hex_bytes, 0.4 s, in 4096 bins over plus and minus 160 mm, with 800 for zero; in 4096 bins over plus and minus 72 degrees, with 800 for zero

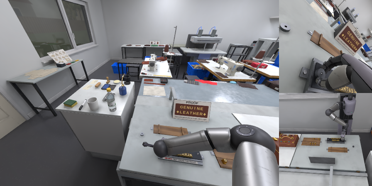R 138 633 311, -1 100 0, 55 1 84, 20, tips 12 24 105, 20 57 105, 5 55 106, -9 33 55. Base. Camera 671, 0 57 83, 100 0 0

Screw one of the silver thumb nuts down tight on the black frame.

8068007F97F9802D85F698148767DB7F97D77F18017D77F08008007E0800800800
